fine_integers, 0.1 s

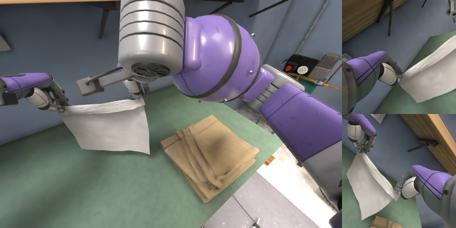R 480 -35 295, 25 -6 -97, 95 20 24, 0, tips 15 49 121, 21 53 125, 4 54 126, -13 48 122. L 534 168 266, 26 -7 -96, -93 25 -26, 0, tips 16 -44 122, 21 -59 126, 4 -59 125, -12 -53 121. Base. Head -18 42. Camera 173 -26 497, 71 -23 -67, -31 -95 0
47980,-3488,29505,18416,22369,1635,0,1489,4853,12105,2129,5328,12544,353,5403,12551,-1284,4791,12194,53449,16842,26551,-18087,23456,-3164,0,1632,-4434,12250,2098,-5854,12595,388,-5856,12499,-1237,-5259,12150,0,0,0,-3156,7345

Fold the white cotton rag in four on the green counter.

47453,-2583,29452,18552,22265,1600,0,1774,6511,11241,1985,3890,11888,462,4534,12111,-1285,4786,12195,53135,17689,26439,-17952,23605,-3116,24,1776,-6286,11412,1995,-4271,11968,451,-5205,12192,-1238,-5298,12152,2,18,0,-3144,7321
